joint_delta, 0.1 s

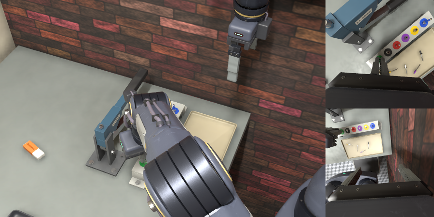R joints -3 -4 3 98 -20 88 8, 349 -278 1032, 0 0 -100, 0 -100 0, 110. L joints -28 45 8 89 -29 45 12, 490 -71 841, 20 -17 -97, -65 -76 0, 4. Torso joints 399. Camera 151 464 1688, 32 -60 -74, -89 -46 -2

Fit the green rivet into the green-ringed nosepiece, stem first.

L499503498502499498502513
